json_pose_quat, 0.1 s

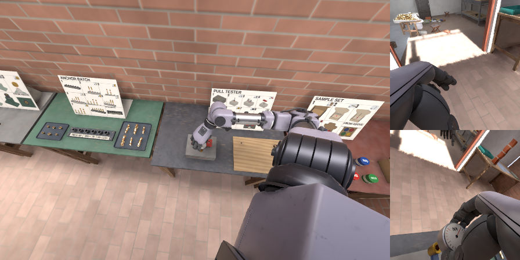R 300 -315 1022, 0 1 -100, 24 97 1, 41, tips 15 21 124, 23 77 125, 5 78 126, -13 70 122, -33 70 109. L 231 326 981, 50 12 -86, 35 -93 7, 96, tips 15 12 123, 26 -105 124, 5 -106 125, -16 -106 122, -40 -102 103. Base. Head -59 63. Camera 192 -54 1748, 23 -39 -89, -86 -51 0
{"right": {"position": [0.300, -0.315, 1.022], "rotation": [0.000, -0.123, -0.992, -0.003], "gripper": 0.041, "thumb": [0.015, 0.021, 0.124], "index": [0.023, 0.077, 0.125], "middle": [0.005, 0.078, 0.126], "ring": [-0.013, 0.070, 0.122], "little": [-0.033, 0.070, 0.109]}, "left": {"position": [0.231, 0.326, 0.981], "rotation": [0.013, -0.946, -0.180, -0.268], "gripper": 0.096, "thumb": [0.015, 0.012, 0.123], "index": [0.026, -0.105, 0.124], "middle": [0.005, -0.106, 0.125], "ring": [-0.016, -0.106, 0.122], "little": [-0.040, -0.102, 0.103]}, "base": [0.000, 0.000, 0.000], "head": [-1.032, 1.102]}

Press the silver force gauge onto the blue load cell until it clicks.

{"right": {"rotation": [0.000, -0.124, -0.992, -0.003], "gripper": 0.026, "thumb": [0.020, 0.060, 0.109], "index": [0.021, 0.051, 0.118], "middle": [0.005, 0.060, 0.121]}, "left": {"position": [0.231, 0.327, 0.981]}, "head": [-1.030, 1.102]}
